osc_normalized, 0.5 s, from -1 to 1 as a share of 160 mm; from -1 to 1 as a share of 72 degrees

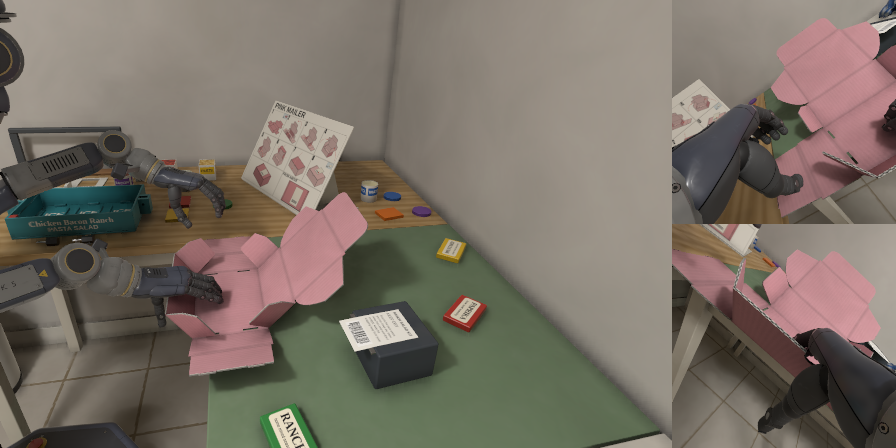R 397 74 -4, 29 14 -95, 88 33 32, 96, tips 15 -12 123, 21 106 124, 4 107 125, -13 107 122, -28 105 102. L 410 261 110, 35 -13 -93, -94 -2 -35, 60, tips 15 -9 124, 21 -84 125, 4 -84 125, -12 -85 122, -28 -87 109. Base. Camera 579 -648 554, 14 88 -45, 99 -14 4

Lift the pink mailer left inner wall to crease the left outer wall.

[0.000, 0.000, 0.000, 0.000, 0.000, 0.000, -0.84, 0.000, 0.000, 0.000, 0.000, 0.000, 0.000, -0.006, -0.006, 0.000, 0.000, 0.000, 0.000, 0.000, 0.000, 0.000, -0.021, 0.029, -0.004, 0.008, -0.011, 0.010, -0.25, 0.000, 0.000, 0.000, 0.000, 0.000, 0.000, 0.000, 0.000, 0.000, 0.000, 0.000, 0.000, 0.000, 0.000, 0.000, 0.000, 0.000, 0.000]
